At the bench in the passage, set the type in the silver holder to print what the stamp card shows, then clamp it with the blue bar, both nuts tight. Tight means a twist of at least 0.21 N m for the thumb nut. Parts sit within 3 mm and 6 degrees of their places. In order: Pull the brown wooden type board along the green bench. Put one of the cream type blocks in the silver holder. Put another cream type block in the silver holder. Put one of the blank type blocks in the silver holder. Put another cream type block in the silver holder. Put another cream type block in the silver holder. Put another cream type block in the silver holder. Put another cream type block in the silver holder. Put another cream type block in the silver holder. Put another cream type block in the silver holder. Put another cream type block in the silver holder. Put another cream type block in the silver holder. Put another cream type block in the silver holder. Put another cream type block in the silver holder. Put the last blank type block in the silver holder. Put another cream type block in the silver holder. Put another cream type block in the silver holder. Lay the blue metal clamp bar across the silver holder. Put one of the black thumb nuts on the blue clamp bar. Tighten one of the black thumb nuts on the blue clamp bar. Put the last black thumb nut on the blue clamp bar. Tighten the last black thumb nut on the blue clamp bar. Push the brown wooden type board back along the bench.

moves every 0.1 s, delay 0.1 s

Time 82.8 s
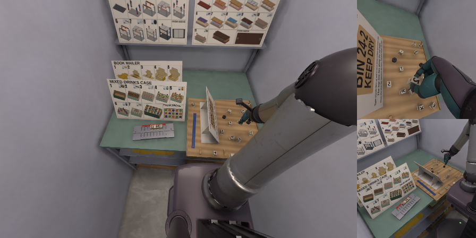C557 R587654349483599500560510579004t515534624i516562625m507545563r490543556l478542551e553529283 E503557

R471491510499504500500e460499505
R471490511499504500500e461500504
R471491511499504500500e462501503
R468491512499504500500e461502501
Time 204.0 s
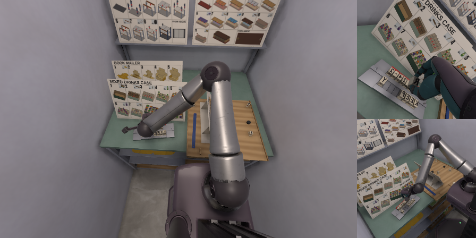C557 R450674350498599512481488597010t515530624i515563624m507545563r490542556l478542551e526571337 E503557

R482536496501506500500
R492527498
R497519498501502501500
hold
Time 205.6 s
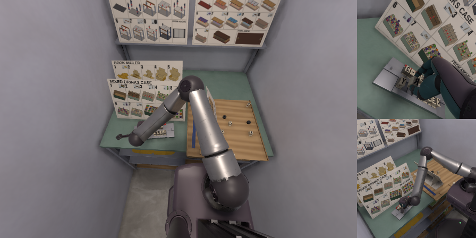C557 R442690349498599513490487599010t515530624i515563624m507545563r490542556l478542551e511586340 E503557

R501512499
R501516499500500499500
R500515498
R500511498
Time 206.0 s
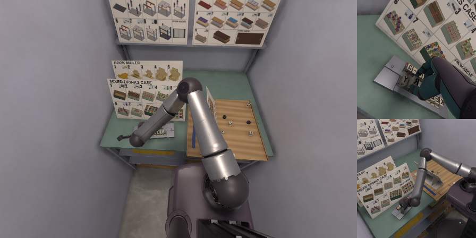C557 R442694349499599513490487599010t515530624i515563624m507545563r490542556l478542551e510588340 E503557

R501508499
R501505499
R501504499
R501502498
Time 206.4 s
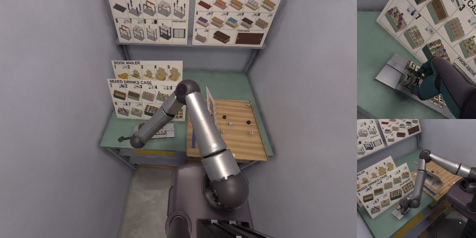C557 R442697349499599513490487599010t515530624i515563624m507545563r490542556l478542551e509590340 E503557

R501501497
R501501498497500500500
R501502500494500500500
R501502502491500500500
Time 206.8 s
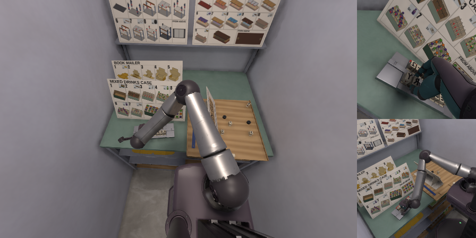C557 R442698348500599512490488599009t515530624i515563624m507545563r490542556l478542551e508591340 E503557

R501502502490500499500e514503506
R500501502492500499500
R500501501494500500500
R500500500
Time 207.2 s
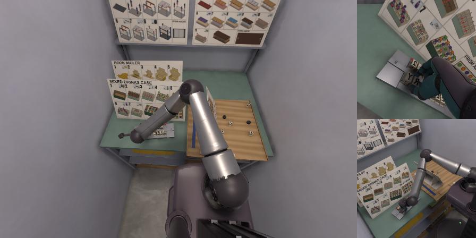C557 R441699349501600501490499599009t515530624i515563624m507545563r490542556l478542551e512592342 E503557

hold
Rt500516495i503485496r500501500
hold
hold
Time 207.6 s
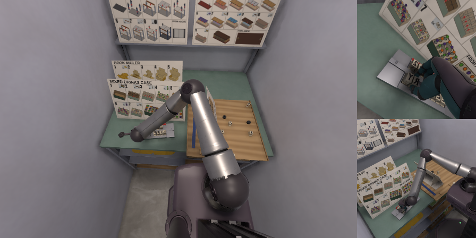C557 R441699349500600499490501599009t515530623i516564625m507545563r490543556l478542551e513592342 E503557

Rt500512496i501488496
Rt500504499i500496499
Rt500499500i500501500
Rt500498500i500502500
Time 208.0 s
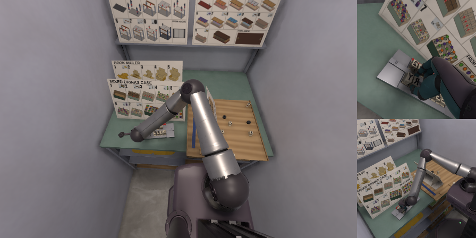C557 R441699349500600499490501599010t514530623i515565625m507545563r490543556l478542551e513592342 E503557

hold
hold
R501498499
R501493499
